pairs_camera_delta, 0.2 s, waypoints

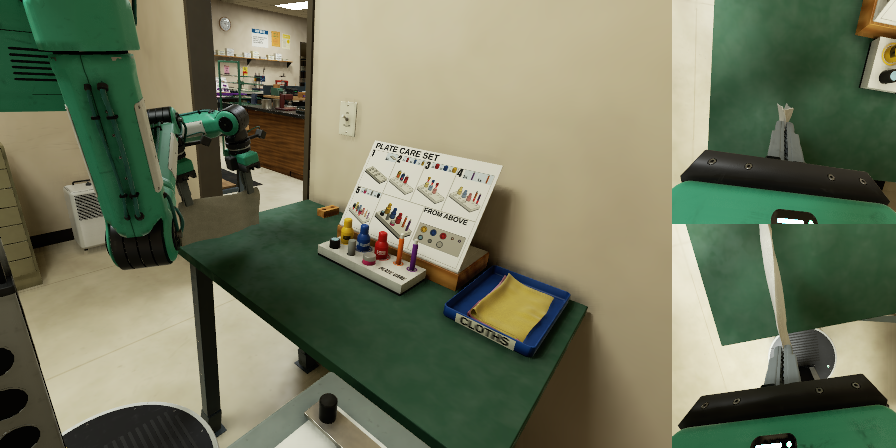R -398 -62 975, 9 86 51, 71 30 -64, 2. L -263 -105 1100, 9 85 51, 70 31 -64, 2. Base. Camera 507, 6 -92 -38

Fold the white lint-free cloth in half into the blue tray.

R: position x=-3 y=-3 z=-20 rotation rx=-0.2 ry=+0.1 rz=+0.0 grip=-1 | L: position x=-2 y=-3 z=-20 rotation rx=-0.2 ry=+0.0 rz=+0.1 grip=-2
